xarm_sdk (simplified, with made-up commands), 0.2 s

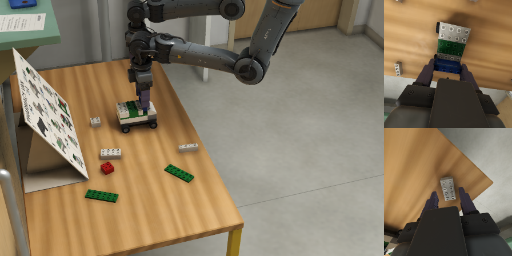R 344 -358 47, 0 0 -100, -68 -74 0, 52. L 409 -7 106, 0 0 -100, -1 -100 0, 63. Base. Camera 751 1492 1183, -26 -74 -62, -95 31 3
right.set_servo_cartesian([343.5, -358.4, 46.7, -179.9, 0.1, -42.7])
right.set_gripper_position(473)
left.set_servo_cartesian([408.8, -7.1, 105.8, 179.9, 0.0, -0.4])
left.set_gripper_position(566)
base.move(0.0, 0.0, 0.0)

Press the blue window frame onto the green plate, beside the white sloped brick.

right.set_servo_cartesian([343.4, -358.4, 46.7, -179.9, 0.1, -42.7])
left.set_servo_cartesian([410.1, -6.6, 99.1, 179.8, -0.1, -0.4])
left.set_gripper_position(446)
base.move(0.0, 0.2, 0.0)
